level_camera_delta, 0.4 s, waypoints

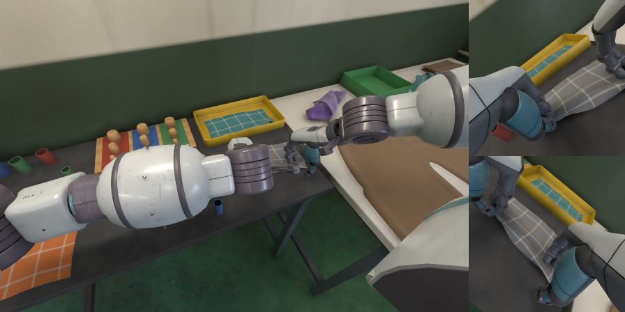R 208 506 409, 4 100 -9, -49 10 86, 49, tips 22 23 154, 30 91 155, 6 93 155. L 23 504 389, -2 99 16, 19 17 -97, 0, tips 24 -45 153, 29 -63 155, 7 -54 151. Head -32 49. Camera 531, 0 75 66, 100 0 0

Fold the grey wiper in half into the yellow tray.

R498504503509500506485t499508500i500490500m500492500 L500500500t501471488i499522490m501503498
